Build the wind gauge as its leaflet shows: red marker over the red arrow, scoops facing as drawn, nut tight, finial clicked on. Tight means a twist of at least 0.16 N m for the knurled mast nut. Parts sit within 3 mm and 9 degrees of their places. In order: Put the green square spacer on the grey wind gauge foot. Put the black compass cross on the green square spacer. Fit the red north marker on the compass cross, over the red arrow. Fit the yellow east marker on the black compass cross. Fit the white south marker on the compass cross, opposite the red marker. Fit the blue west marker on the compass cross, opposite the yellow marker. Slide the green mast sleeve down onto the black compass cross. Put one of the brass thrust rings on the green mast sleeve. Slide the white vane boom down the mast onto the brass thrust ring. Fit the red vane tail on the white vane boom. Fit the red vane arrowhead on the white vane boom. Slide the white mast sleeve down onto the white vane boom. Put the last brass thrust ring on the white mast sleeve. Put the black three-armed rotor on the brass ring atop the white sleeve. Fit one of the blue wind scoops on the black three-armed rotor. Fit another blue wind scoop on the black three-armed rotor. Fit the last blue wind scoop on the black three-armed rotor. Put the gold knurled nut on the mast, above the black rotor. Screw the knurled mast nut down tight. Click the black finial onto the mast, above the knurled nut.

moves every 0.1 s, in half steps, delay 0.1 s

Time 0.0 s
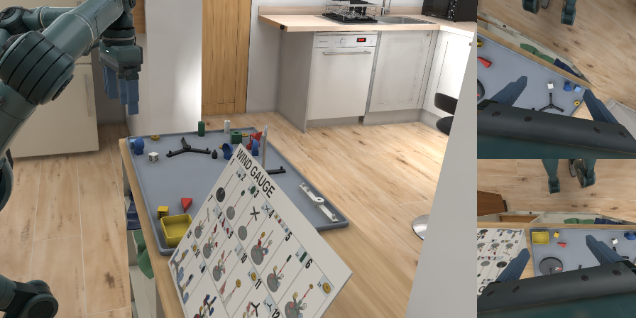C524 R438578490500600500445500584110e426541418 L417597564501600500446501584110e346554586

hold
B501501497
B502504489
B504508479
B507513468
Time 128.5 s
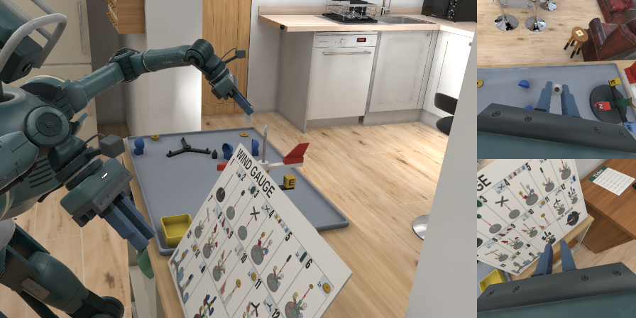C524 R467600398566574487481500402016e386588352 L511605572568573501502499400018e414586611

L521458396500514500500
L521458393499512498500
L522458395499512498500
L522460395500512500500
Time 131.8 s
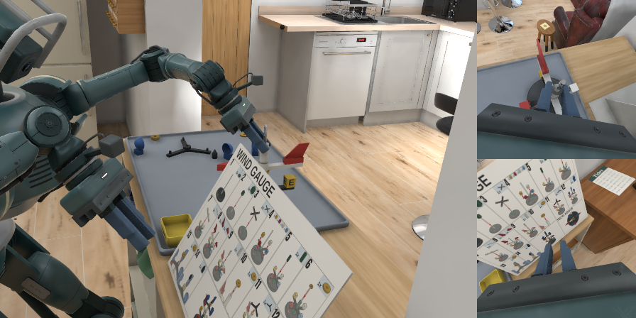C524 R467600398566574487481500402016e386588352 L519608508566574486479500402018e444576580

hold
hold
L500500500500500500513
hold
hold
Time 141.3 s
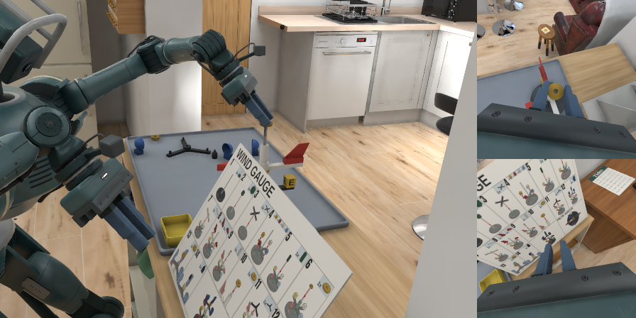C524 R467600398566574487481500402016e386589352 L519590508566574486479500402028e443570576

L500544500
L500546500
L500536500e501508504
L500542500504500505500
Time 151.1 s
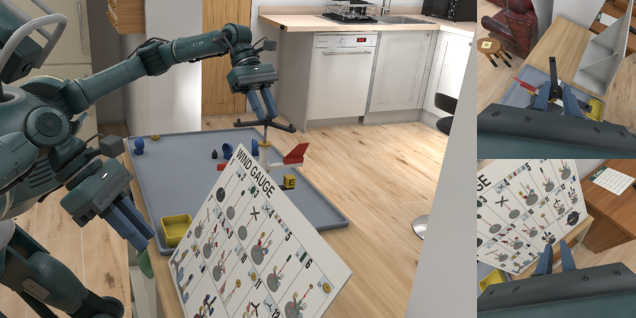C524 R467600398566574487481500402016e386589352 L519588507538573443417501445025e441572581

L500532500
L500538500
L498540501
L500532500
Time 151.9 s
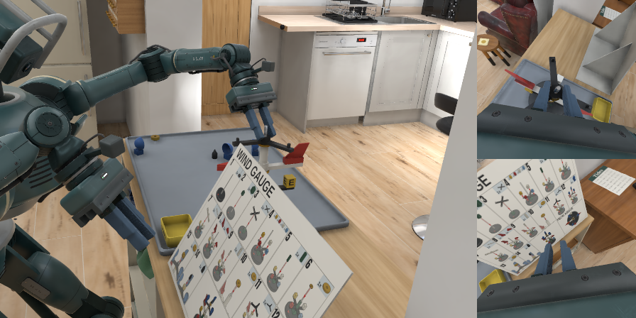C524 R467600398566574487481500402016e386589352 L519599507538573443417501445025e441578584

hold
L500500500501500502513
hold
hold
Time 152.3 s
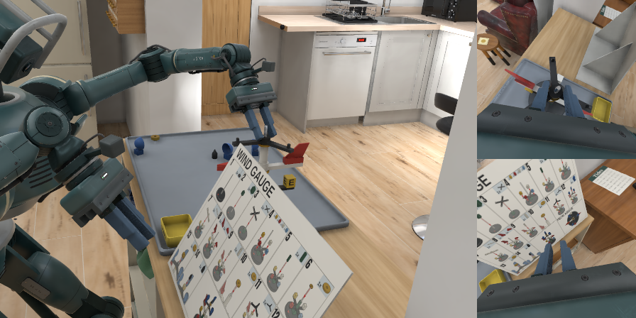C524 R467600398566574487481500402016e386589352 L519599507538573443417500445033e441578584

hold
L500498503
L492494516500496500500
L482488530500492500500
L478486538499484498500
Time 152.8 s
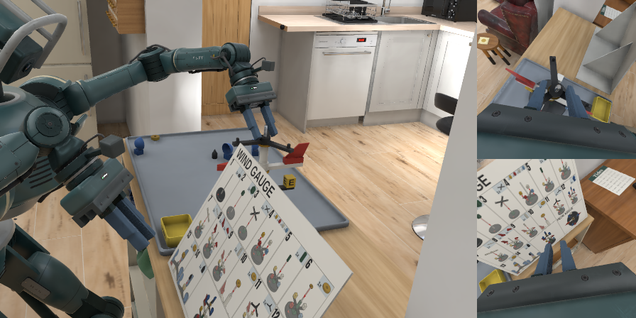C524 R467600398566574487481500402016e386589352 L518599508538573444417500444038e440577585

L481486541500474500497
L486494549500458500500e460476534
L492504560500446500500e458472531
L500516574500442500500
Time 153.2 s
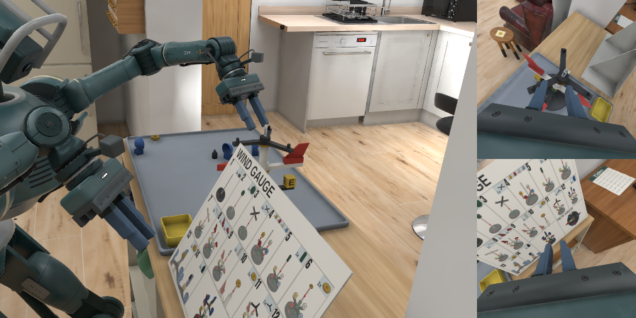C524 R467600398566574487481500402016e386588352 L514596518549573453431500428035e433574593

L506526582500442503500
L510528575500446503500
L510528565500448500500
L508530566500444500500
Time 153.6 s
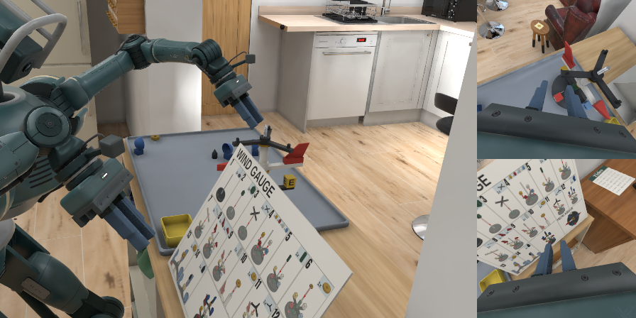C524 R467600398566574487481500402016e386589352 L515601534564573477467499406035e426572598

L509534573501438502500
L509534577500432500500
L509532573500432500500e514490482
L506534572500432500500e521488475
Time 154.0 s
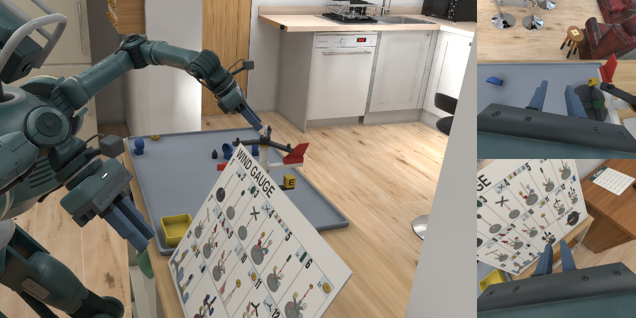C524 R467600398566574487481500402016e386589352 L517608550567573508512499401035e426572598

L504532574500430500500
L502534575500432500500
L501534573501432502500
L501536576501432502500
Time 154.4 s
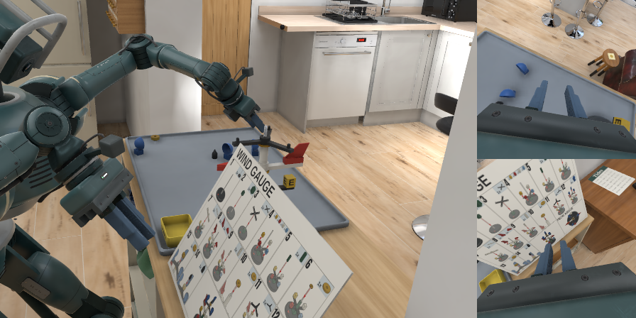C524 R467600398566574487481500402016e386589352 L518615566555574539559499420035e431571593

L500536574500432500500
L499538577500432500500
L499540580500432500500
L499542580500438500500
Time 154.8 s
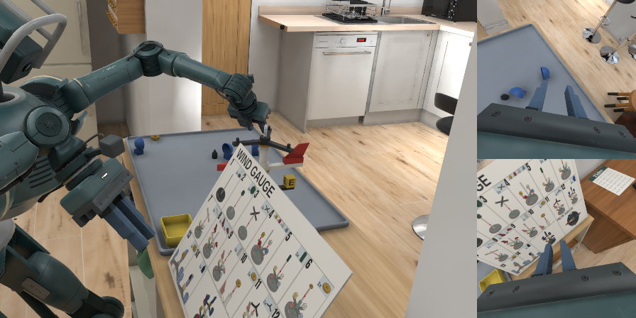C524 R467600398566574487481500402016e386589352 L518623583527574561592499460035e438575587

L501538576502446499500
L500530557502462499500
L500518537500476500500
L500508517
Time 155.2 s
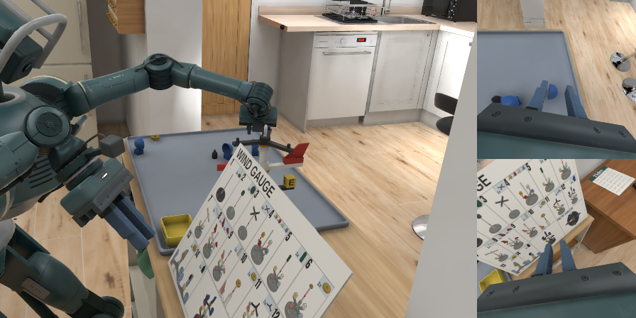C524 R467600398566574487481500402016e386589352 L518632598501574567600499499035e445582581

L501502504500498500500
hold
hold
L502520499
L502538499
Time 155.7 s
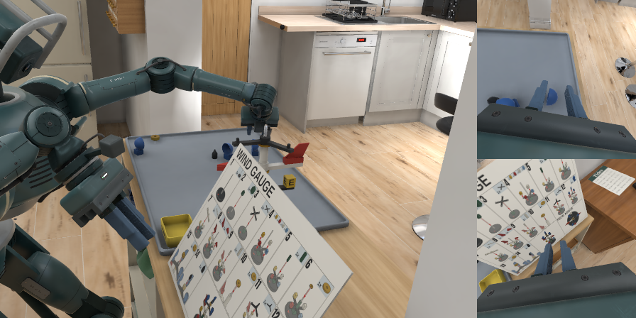C524 R467600398566574487481500402016e386589352 L518633601498574567600499504035e446584579

L500548500500498500500e506516495
L500548500
L500542500
L501532502500500500465
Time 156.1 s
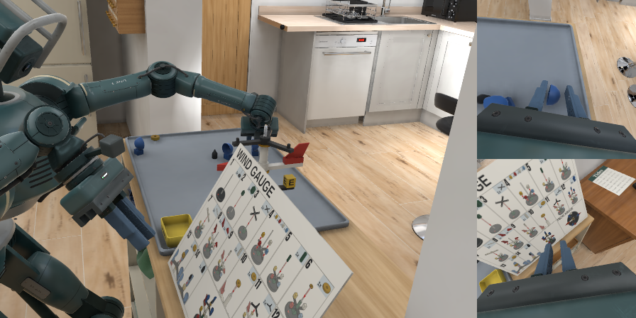C524 R467600398566574487481500402016e386588352 L518642600497574567600499505035e447587579

L500516500
hold
L500500500
L500498497
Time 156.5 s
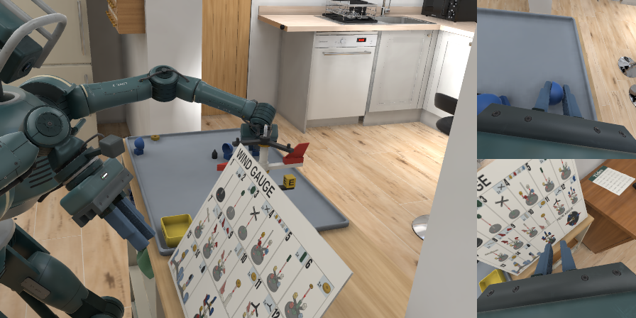C524 R467600398566574487481500402016e386588352 L518646601497574567600499505022e448590578

L502486486500502500500
L503470470500506500500
L502450452500514500500
L499434437500524500500
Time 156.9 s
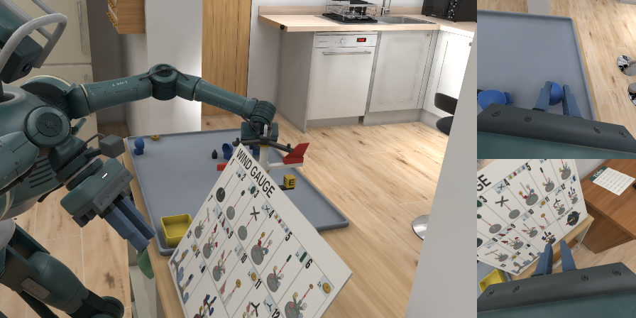C524 R467600398566574487481500402016e386588352 L518643597499574567600499503022e447588578

L491424430500528500500
L484420427500530500500
L483420429500532500500
L481418427500534500500
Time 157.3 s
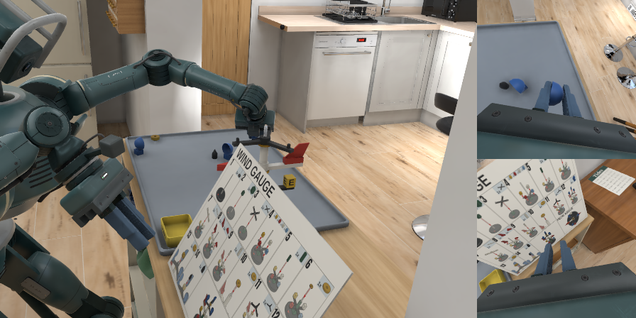C524 R467600398566574487481500402016e386588352 L517627583513574566599499483022e443577580

L479420426500536503500e475452503
L479420424500540503500e474452502
L480424418500544500500e477458499
L481432413500544500500e479462495
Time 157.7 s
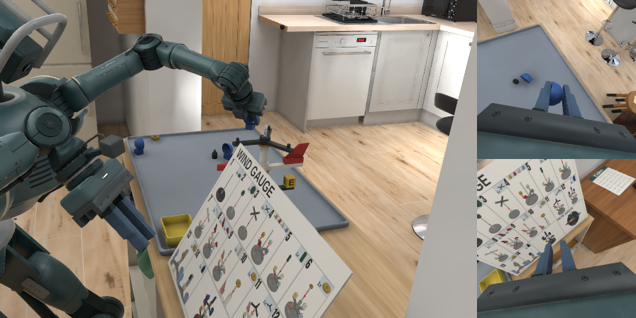C524 R467600398566574487481500402016e386588352 L512609566530574560590499456022e438567582

L485440407500544500500
L486446399500546500500
L485460395498544501500
L487468391498542501500
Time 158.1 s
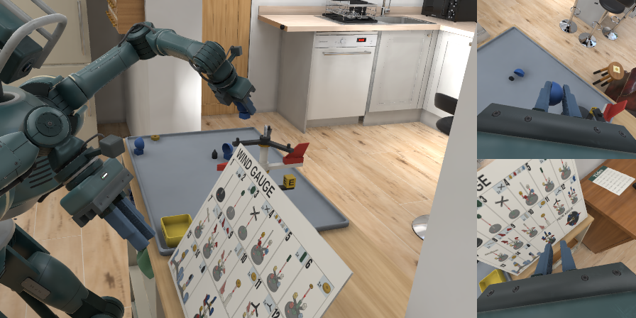C524 R467600398566574487481500402016e386589352 L508596546549574547570499428022e435559579

L491480385500540500500
L493490384500538500500
L494498390500532500500e515488449
L494502403500524500500
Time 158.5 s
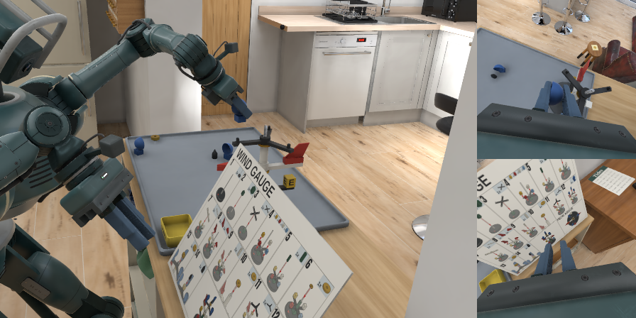C524 R467600398566574487481500402016e386588352 L506591521560574530545500411022e438557571

L495502429499516498500
L499502454498510501500
L499500478498506501500
L500500493
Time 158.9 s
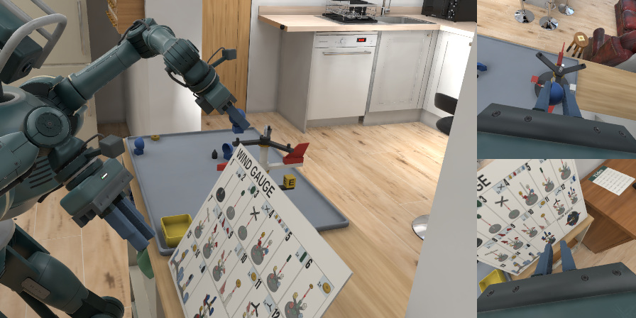C524 R467600398566574487481500402016e386589352 L505591504564574521532500405022e440555562

hold
hold
hold
L501508502502498499500
L501516504504498499500
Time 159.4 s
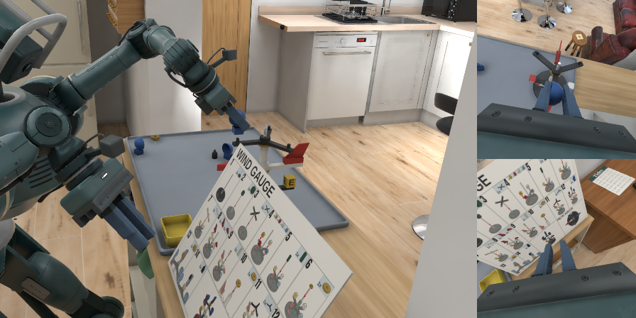C524 R467600398566574487481500402016e386589352 L505591503564574520531499405022e440555562

L501518502504500499500
L500516500
L500518500
L500518500
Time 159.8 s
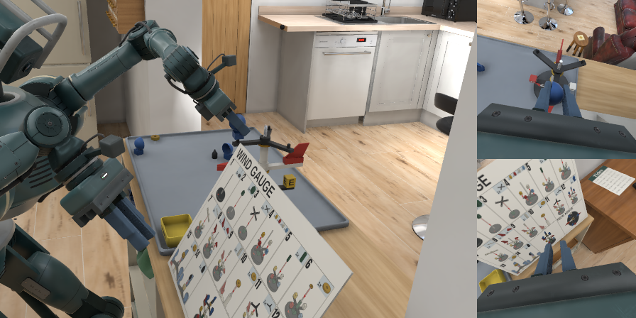C524 R467600398566574487481500402016e386589352 L505595504564573522532501405022e441556561

L500510500
L500502500
hold
hold
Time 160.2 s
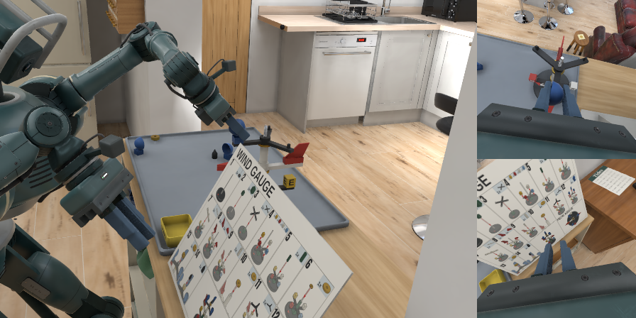C524 R467600398566574487481500402016e386589352 L505597504564573522532501405022e442557562

L500500500500500500513
hold
hold
hold
L500490500
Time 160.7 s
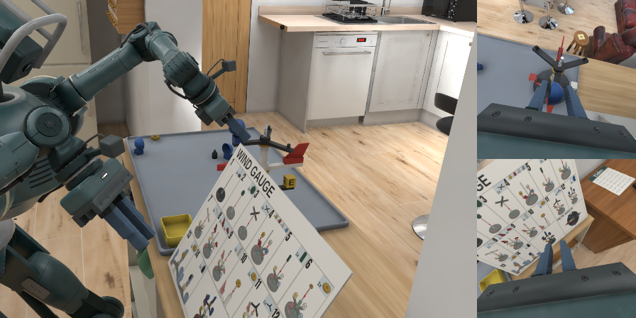C524 R467600398566574487481500402016e386589352 L505597504564573522532501405035e442557562

L500470500
L500448503
L500434507
L503440515500502500500
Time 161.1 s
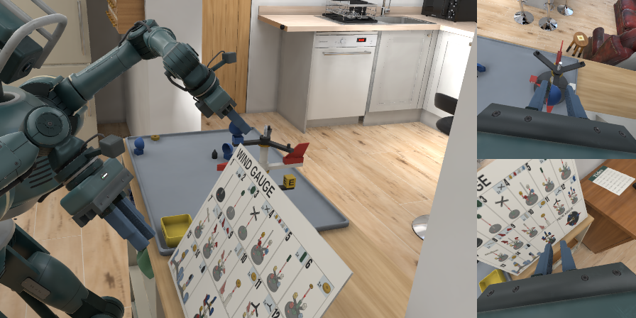C524 R467600398566574487481500402016e386589352 L505591504564573522532501405035e440555561

L503464525500508500500
L503494542500518500500
L504518559500528500500
L501538573500532500500e471536603
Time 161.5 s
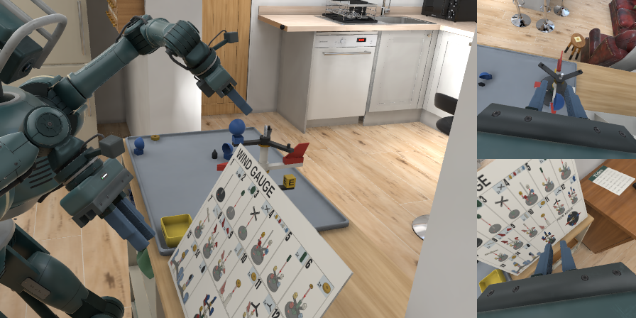C524 R467600398566574487481500402016e386589352 L505583510566573518525501403035e437554567

L497550581500532500500
L495556588498530501500
L493560589498526501500
L492560587500528500500
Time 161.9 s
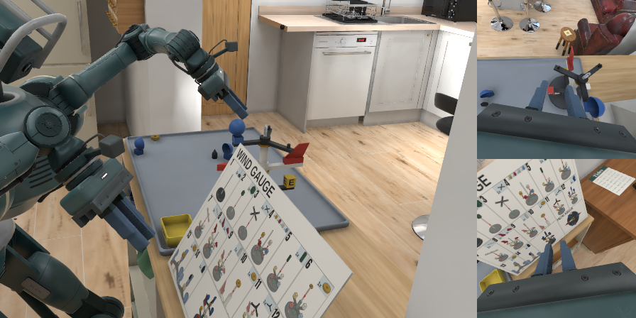C524 R467600398566574487481500402016e386589352 L505593527568573502501501400035e430565590

L492560585500534500500
L492560587498538501500
L491558586500540503500
L490558584501540502500
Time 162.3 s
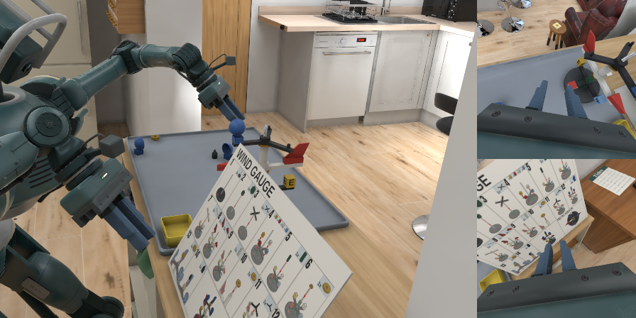C524 R467600398566574487481500402016e386589352 L504606546567573484477500403035e416580608

L491558583500540500500
L491558586500538500500
L490560589500536500500
L490558584500532500500
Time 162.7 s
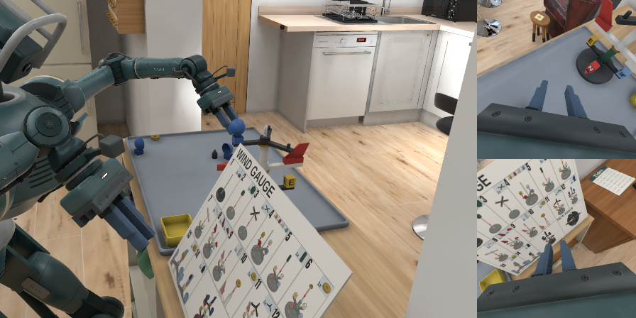C524 R467600398566574487481500402016e386589352 L502617563560573468453500412035e402592616

L489552577500526500500
L493544565503520500500
L496530545503514500500
L497518527500508500500
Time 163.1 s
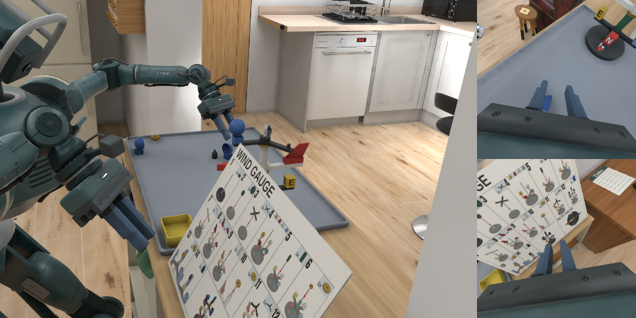C524 R467600398566574487481500402016e386589352 L500629581552573455435500424035e397596618

hold
hold
hold
L500520500503502500500
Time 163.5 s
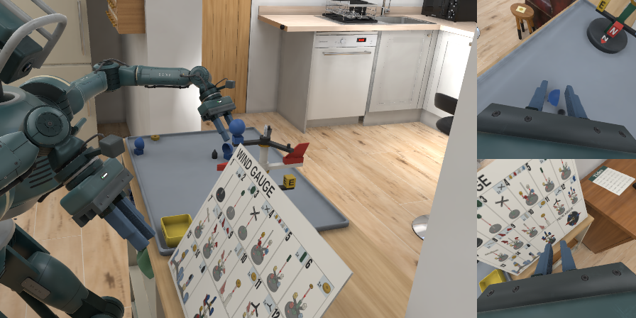C524 R467600398566574487481500402016e386589352 L499632586549573453431500428035e397597618

L498540501
L498550501500502500500
L500548500e503500498
L501540502
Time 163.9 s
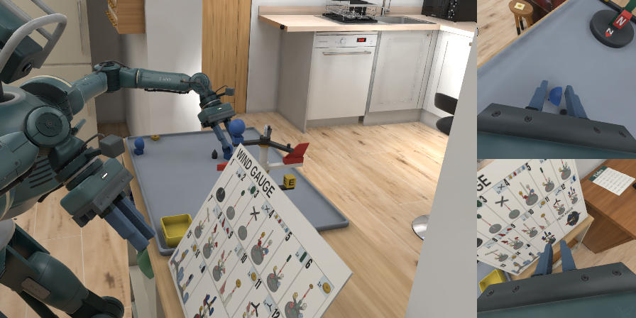C524 R467600398566574487481500402016e386589352 L499639586549574453430501429035e397598618

L500530500
L499518498
hold
L500500500
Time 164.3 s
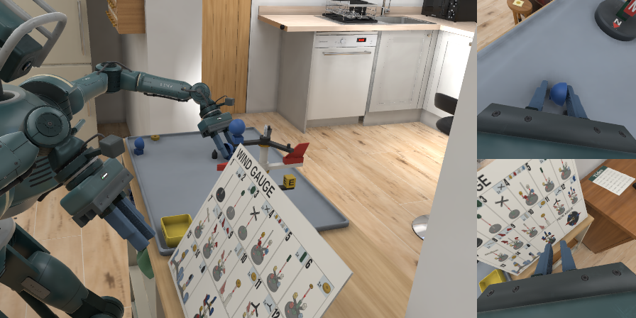C524 R467600398566574487481500402016e386588352 L499646586549574453430501429035e398598618

L500500500500500500465
hold
hold
hold
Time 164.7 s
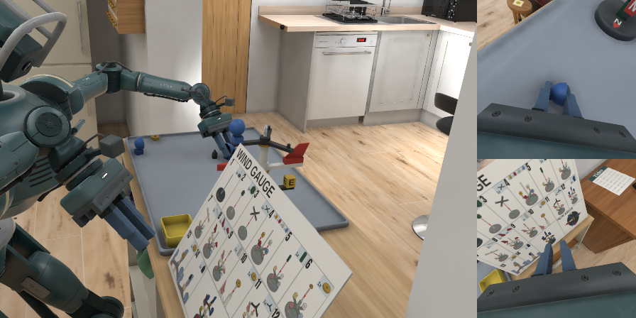C524 R467600398566574487481500402016e386588352 L499646586549574453430501429022e398598618

L501496502
L501480502
L500462497
L503452488
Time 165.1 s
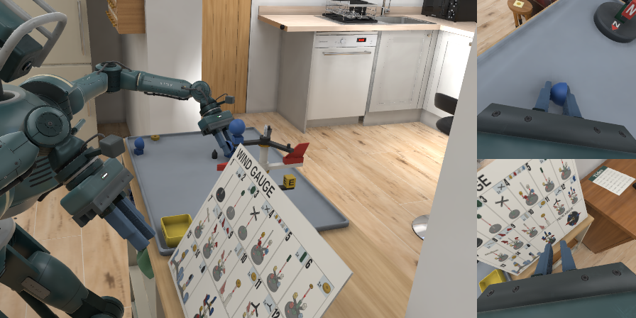C524 R467600398566574487481500402016e386588352 L499643586549574453430501429021e398598618

L510446473
L519440451
L525432432
L530430422500498500500e544468483
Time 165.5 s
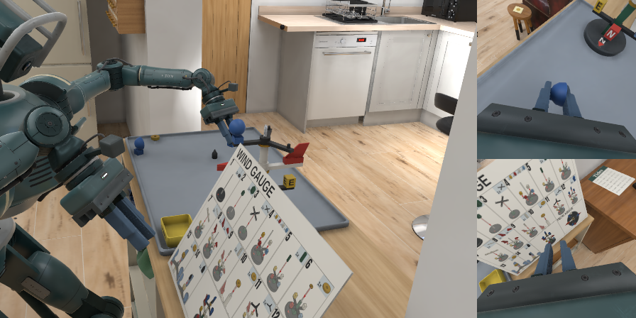C524 R467600398566574487481500402016e386588352 L502631578549574453430501429021e400596617

L531430420
L531430420
L530432422
L530432422500498497500
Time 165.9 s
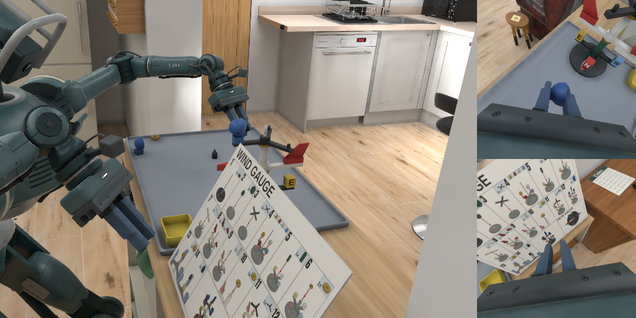C524 R467600398566574487481500402016e386589352 L509615560549574453430500428021e411589613

L531432420
L530432419499498498500
L530434419e548450450
L532438415500498500500e549450442
